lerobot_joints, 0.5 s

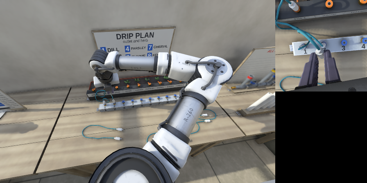R joints 56 109 -80 126 -82 81 -114, 662 78 163, 25 3 -97, 12 -99 0, 12. Torso joints 582. Base. Head -9 46. Camera 249 -12 574, 68 -11 -72, -15 -99 0
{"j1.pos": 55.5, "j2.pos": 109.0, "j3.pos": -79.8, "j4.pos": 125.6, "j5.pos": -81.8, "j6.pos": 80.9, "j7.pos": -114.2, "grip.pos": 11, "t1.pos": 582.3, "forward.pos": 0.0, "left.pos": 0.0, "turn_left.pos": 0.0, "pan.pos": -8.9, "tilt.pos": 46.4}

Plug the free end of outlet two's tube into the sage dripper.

{"j1.pos": 57.1, "j2.pos": 105.5, "j3.pos": -90.6, "j4.pos": 129.0, "j5.pos": -120.8, "j6.pos": 69.4, "j7.pos": -97.2, "grip.pos": 0, "t1.pos": 583.2, "forward.pos": 0.0, "left.pos": -0.2, "turn_left.pos": 0.0, "pan.pos": -8.9, "tilt.pos": 46.4}
